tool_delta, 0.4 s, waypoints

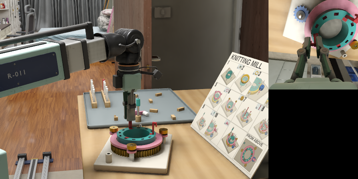R -18 372 1157, 0 100 -1, 36 -1 -93, 12. Base. Camera 479, 0 24 97, 100 1 0

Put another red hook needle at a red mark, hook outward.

R500500506500500500515 B500500500
